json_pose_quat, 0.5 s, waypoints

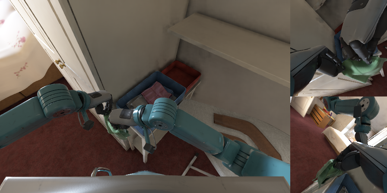R 305 103 985, 8 26 -96, 28 92 28, 0, tips 14 39 125, 22 50 126, 3 47 125. L 373 155 985, 0 0 -100, -86 51 0, 0, tips 21 -38 123, 19 -53 125, 6 -45 124. Base. Head 0 54. Camera 111 0 1452, 58 0 -81, 0 -100 0
{"right": {"position": [0.305, 0.103, 0.985], "rotation": [0.021, 0.148, 0.979, 0.138], "gripper": 0.000, "thumb": [0.014, 0.039, 0.125], "index": [0.022, 0.050, 0.126], "middle": [0.003, 0.047, 0.125]}, "left": {"position": [0.373, 0.155, 0.985], "rotation": [0.000, 0.497, -0.868, -0.001], "gripper": 0.000, "thumb": [0.021, -0.038, 0.123], "index": [0.019, -0.053, 0.125], "middle": [0.006, -0.045, 0.124]}, "base": [0.000, 0.000, 0.000], "head": [-0.001, 0.950]}

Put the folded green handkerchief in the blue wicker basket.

{"right": {"position": [0.305, 0.102, 0.978], "rotation": [0.020, 0.147, 0.979, 0.138], "thumb": [0.019, 0.073, 0.108], "index": [0.018, 0.028, 0.115], "middle": [0.005, 0.036, 0.119]}, "left": {"position": [0.373, 0.155, 0.977], "rotation": [0.000, 0.498, -0.867, -0.002], "thumb": [0.019, -0.064, 0.111], "index": [0.020, -0.034, 0.116], "middle": [0.005, -0.036, 0.119]}}
